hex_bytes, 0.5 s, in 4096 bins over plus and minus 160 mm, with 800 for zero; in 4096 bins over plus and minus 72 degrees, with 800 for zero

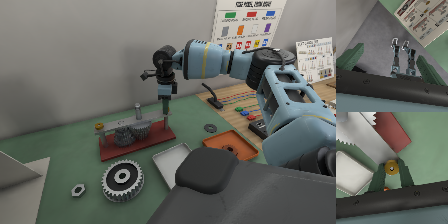R -8 370 539, 0 100 0, 7 0 100, 27. L -417 101 -105, 0 100 0, 59 0 81, 110. Base. Head -54 36. Camera 500, 0 58 81, 100 0 0

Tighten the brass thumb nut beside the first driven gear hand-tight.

8008008008008027D0A56800800800800800800000800800800800800
